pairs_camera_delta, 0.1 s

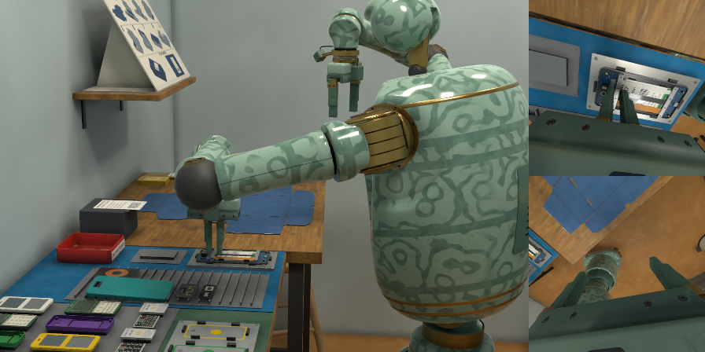R 203 -170 1859, -1 97 23, 52 -19 83, 110. L -110 160 1604, -1 97 24, 100 3 -9, 12. Base. Camera 548, 1 -97 -23

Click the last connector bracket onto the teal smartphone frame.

R: position x=+0 y=+0 z=+0 | L: position x=+0 y=+2 z=+1 rotation rx=+0.0 ry=-0.1 rz=+0.0 grip=+10 | base forward=+0 left=+0 turn_left=+0.0
